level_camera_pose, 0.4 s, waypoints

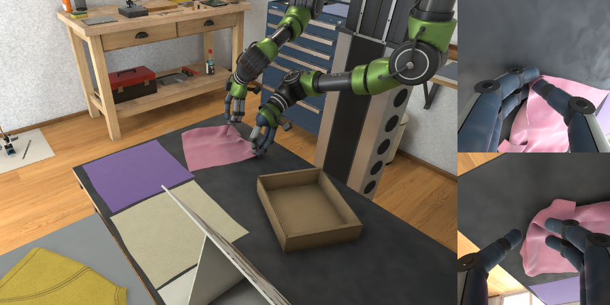R 12 566 1013, -20 97 -13, 38 -4 -92, 26, tips 0 -22 146, 12 21 146, -12 21 147. L 95 589 850, -29 93 -23, -73 -37 -57, 0, tips 0 3 145, 12 -3 146, -12 -5 148. Base. Camera 617, 1 58 82, 100 -1 0
R503642503480597487538496408026t500500500i500500500m500500500 L524647463471593477427463443000t500500500i500500500m500500500 B500500500

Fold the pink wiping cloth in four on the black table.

R502640504476596483525489404037t500495500i500505500m500505500 Lt500481489i500515492m500518490
